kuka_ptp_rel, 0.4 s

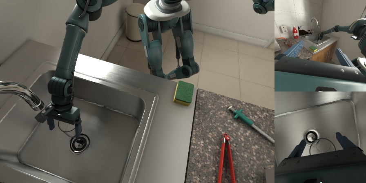R joints 49 76 -84 42 -72 37 4, 375 -772 726, 30 -29 -91, -68 -73 0, 102. L joints 40 38 -19 109 123 -69 125, 422 84 1094, -6 -100 -7, -99 7 -14, 110. Torso joints 336. Camera 684 -651 1367, -46 30 -84, 45 89 7

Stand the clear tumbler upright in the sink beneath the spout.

R: PTP_REL {A1 -3.91, A2 3.08, A3 -2.34, A4 7.89, A5 -1.79, A6 -8.14, A7 6.45}
